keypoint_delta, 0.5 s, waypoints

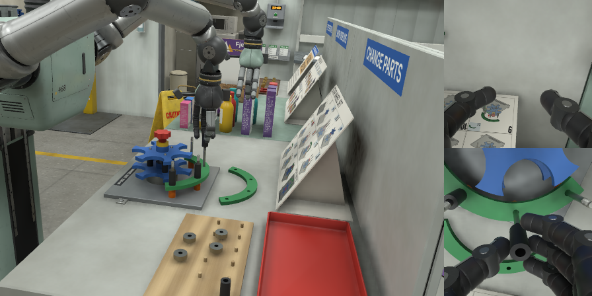R -24 352 1085, -3 100 6, -24 -6 97, 14, tips 0 -15 144, 23 11 146, 0 16 147, -23 11 146. L 106 281 1348, 0 100 -1, 16 1 99, 41, tips 0 30 145, 23 -102 129, 0 -28 146, -23 -100 131. Base. Camera 495, 2 34 94, 100 -6 0

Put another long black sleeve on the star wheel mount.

R500505500496499513503501487t500501500i500500500m500496499r500500500 L500500500501500504500500495t500500500i500501500m500500500r500497497
